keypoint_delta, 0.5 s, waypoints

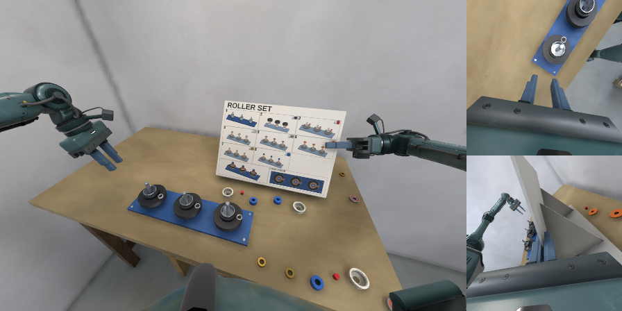R 327 300 442, -97 15 20, 25 50 83, 3. L -374 319 371, 28 96 2, 7 0 -100, 28. Base. Camera 490, 0 61 79, 100 0 0

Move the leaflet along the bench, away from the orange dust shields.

R302500555500499502498495494 L500500500 B500500500
